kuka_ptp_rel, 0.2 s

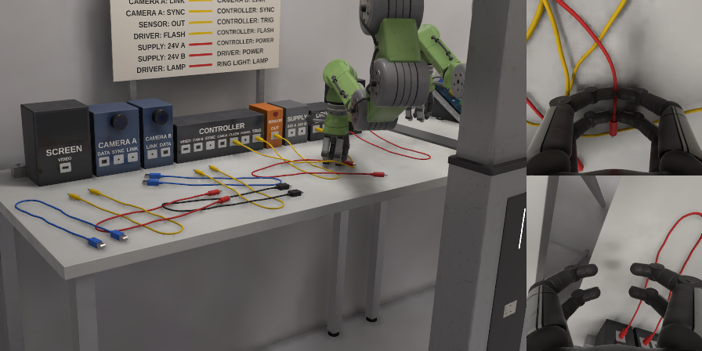R joints 23 -26 86 51 58 -144 -81, 438 -351 75, 0 1 -100, -42 91 1, 40, tips 18 -28 131, 18 28 130, -18 28 131, -18 -28 131. L joints -28 -32 79 55 135 127 -74, 406 27 -2, 0 0 -100, 55 -83 0, 0, tips 18 10 131, 18 -6 131, -18 -11 131, -18 11 131. Torso joints 719. Base. Camera -953 1305 551, 76 -57 -30, -60 -80 2

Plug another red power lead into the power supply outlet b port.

R: PTP_REL {A1 -0.02, A2 0.05, A3 -0.02, A4 -0.04, A5 -0.01, A6 0.01, A7 0.01}
R: GRIP(40.8)
L: SET_index({index_x 0.0, index_y 1.1, index_z -0.8})
L: SET_middle({middle_x 0.0, middle_y 2.0, middle_z -0.9})
L: SET_ring({ring_x 0.0, ring_y -1.8, ring_z -1.3})
